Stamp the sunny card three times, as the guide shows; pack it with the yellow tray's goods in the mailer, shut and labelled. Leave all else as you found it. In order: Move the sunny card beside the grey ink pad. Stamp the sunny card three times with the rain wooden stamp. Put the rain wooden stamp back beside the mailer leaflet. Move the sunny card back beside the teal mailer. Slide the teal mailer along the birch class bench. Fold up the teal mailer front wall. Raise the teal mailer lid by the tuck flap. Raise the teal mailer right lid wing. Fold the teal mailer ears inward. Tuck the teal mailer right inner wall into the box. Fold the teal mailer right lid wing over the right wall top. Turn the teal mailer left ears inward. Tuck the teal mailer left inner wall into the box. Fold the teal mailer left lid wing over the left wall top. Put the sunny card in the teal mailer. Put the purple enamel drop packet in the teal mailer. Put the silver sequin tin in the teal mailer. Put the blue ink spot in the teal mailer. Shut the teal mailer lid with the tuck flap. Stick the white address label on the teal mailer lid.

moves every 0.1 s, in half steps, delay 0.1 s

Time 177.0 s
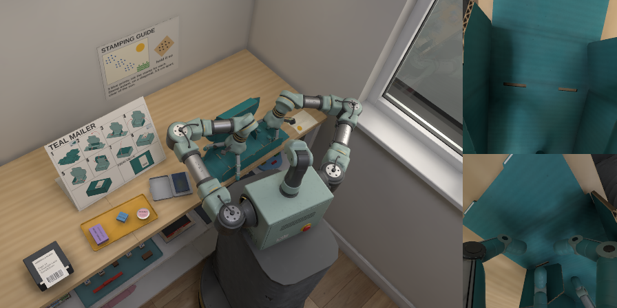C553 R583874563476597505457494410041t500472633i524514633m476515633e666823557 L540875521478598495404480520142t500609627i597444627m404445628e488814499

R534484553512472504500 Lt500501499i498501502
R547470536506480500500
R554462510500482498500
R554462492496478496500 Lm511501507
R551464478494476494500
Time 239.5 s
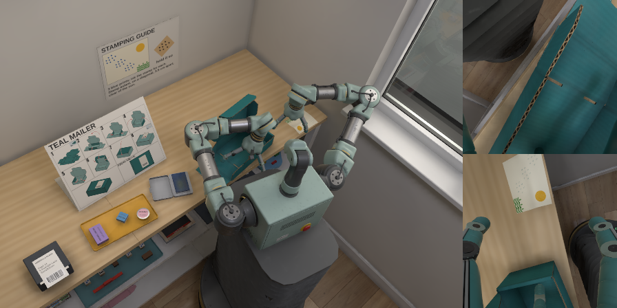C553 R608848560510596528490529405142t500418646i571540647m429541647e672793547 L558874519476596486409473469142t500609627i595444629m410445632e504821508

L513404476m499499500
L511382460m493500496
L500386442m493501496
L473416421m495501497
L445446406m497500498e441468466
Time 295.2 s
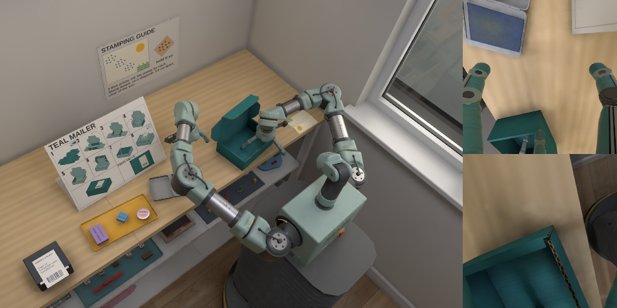C553 R582875550510596528489529405142t500391627i594555629m405555629e640807560 L499853518508600504413505548142t500582647i571459647m429459647e499803446

L531502523
L524500493502496502500
L521498467502486500500
Rm508499506 L526498455500476500500e471510461
L532498457500470500500e473514465
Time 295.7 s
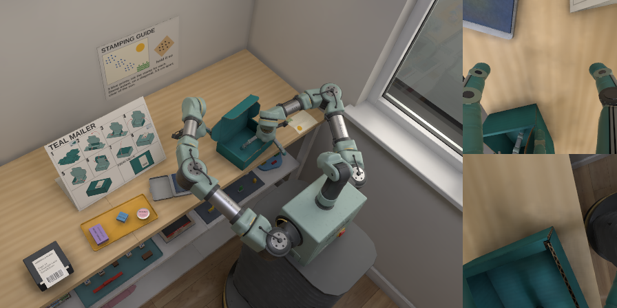C553 R582875550510596528489529405142t500391627i594555629m403556627e640807560 L505854523507600505411504546142t500582647i571459647m429459647e501804449

L535500465500470500500
Rm509498506 L535500471500472500500
L537500473498472498500
Rm510498507 L549500474498466498500
L563500476498462498500m501495499
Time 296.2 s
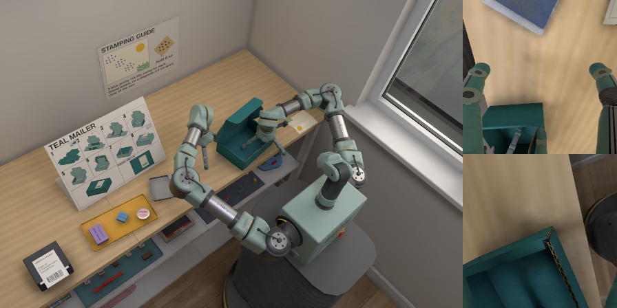C553 R582875550510596528489529405142t500391627i594555629m404555628e640807560 L511854515506600507403504525142t500582647i571459647m429463647e496806442

L570500487500466500500m500494498
L568500502498474500500m498492498
L559498518498480500500m496490497
L551498528498480500500m493488496
L537500537500480500500m493487495
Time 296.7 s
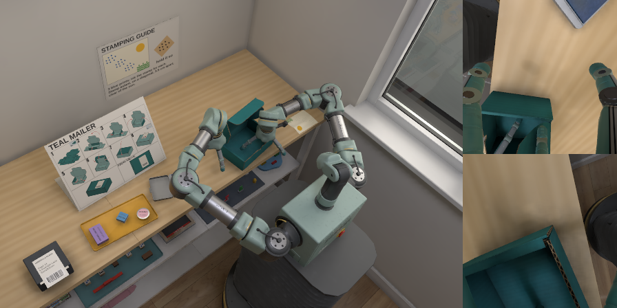C553 R582875550510596528489529405142t500391627i594555629m404555628e640807560 L524854513504600508400504499142t500582647i571459647m433466649e497807444

L527500541500482500500m492486494
L508500546500488500500m490487494
L494498548m489491494
L485498539m491494495
L485498527m492499497
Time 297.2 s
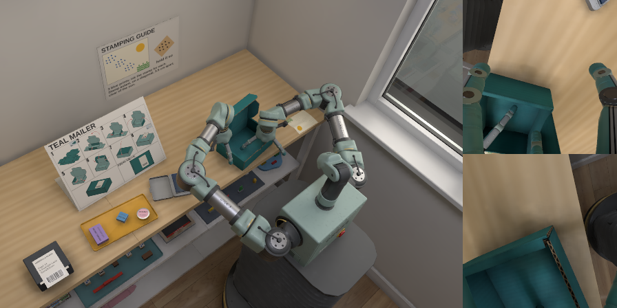C553 R582875550510596528489529405142t500391627i594555629m404555628e640807560 L528854521503600508401504487142t500582647i571459647m431452646e502807452

L489498514m494501498
Lm495504499
Lm495505499
Rm510498507 Lm495506500
Lm496507500
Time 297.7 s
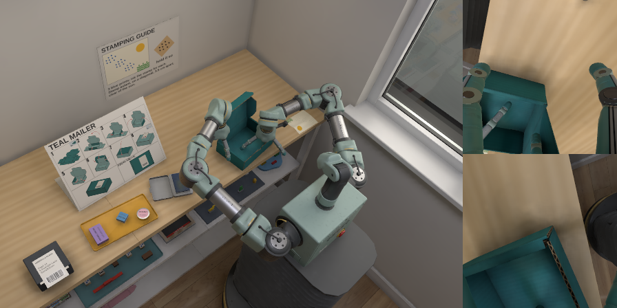C553 R582875550510596528489529405142t500391627i594555629m404555628e640807560 L526854525503600508401504488142t500582647i571459647m428451644e504807454

Lm497508501
Lm498506501
Lm498507501
Lm499508501
L500498496m499509501
Rm511497508 L505498486m499510501
